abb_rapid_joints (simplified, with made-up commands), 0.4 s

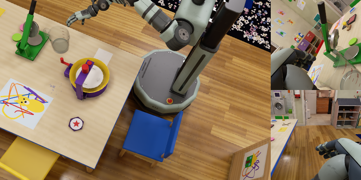R joints 127 10 17 133 -8 64 28, 482 -71 753, 39 65 -65, 89 -44 9, 81, tips 13 -10 103, 18 89 104, 3 90 105, -11 90 102. L joints 110 -12 22 73 66 10 41, 645 203 734, 30 30 -91, -63 -65 -42, 81, tips 12 10 103, 17 -89 104, 3 -90 105, -11 -90 102. Torso joints 541. Camera 121 1086 2059, 3 -43 -90, -92 -37 14
T_ROB_R: MoveAbsJ [126.6,10.2,16.6,133.3,-7.9,64.0,27.6], v10, fine, tool0;
T_ROB_R: g_MoveTo 80.6;
T_ROB_R: Set_thumb [12.5,-10.3,103.3];
T_ROB_R: Set_index [17.8,89.0,104.3];
T_ROB_R: Set_middle [3.3,89.6,105.3];
T_ROB_R: Set_ring [-10.6,89.9,102.2];
T_ROB_L: MoveAbsJ [110.3,-11.6,22.1,73.3,65.5,10.2,41.1], v10, fine, tool0;
T_ROB_L: g_MoveTo 80.6;
T_ROB_L: Set_thumb [12.3,10.4,103.2];
T_ROB_L: Set_index [17.5,-88.9,103.9];
T_ROB_L: Set_middle [3.1,-89.8,104.9];
T_ROB_L: Set_ring [-10.8,-89.6,102.2];
Set_torso [541.0];

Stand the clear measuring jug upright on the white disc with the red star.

T_ROB_L: MoveAbsJ [104.1,-9.5,17.6,64.2,60.0,10.6,36.1], v150, fine, tool0;
T_ROB_L: g_MoveTo 56.2;
T_ROB_L: Set_thumb [12.5,-7.4,104.3];
T_ROB_L: Set_index [17.4,-71.4,104.9];
T_ROB_L: Set_middle [3.1,-75.3,104.9];
T_ROB_L: Set_ring [-10.7,-76.5,102.3];
